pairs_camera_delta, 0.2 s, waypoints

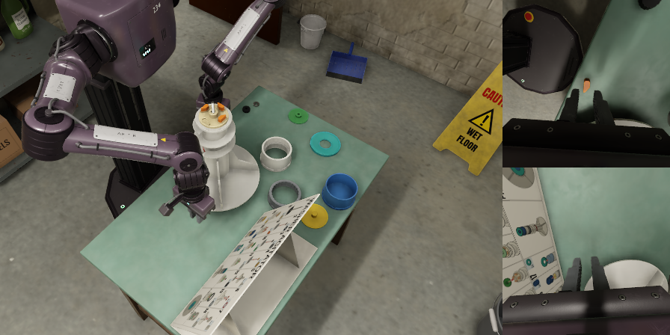R -153 137 1177, -2 58 81, -78 -52 35, 15. L -134 -162 1530, -2 58 82, 96 24 -14, 22. Base. Camera 1915, 2 -58 -82

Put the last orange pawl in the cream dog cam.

R: position x=-1 y=+0 z=+0 rotation rx=-0.3 ry=+0.1 rz=+0.0 | L: position x=+0 y=+5 z=+8 rotation rx=+0.1 ry=+0.2 rz=+0.3 | base forward=+0 left=+0 turn_left=+0.0
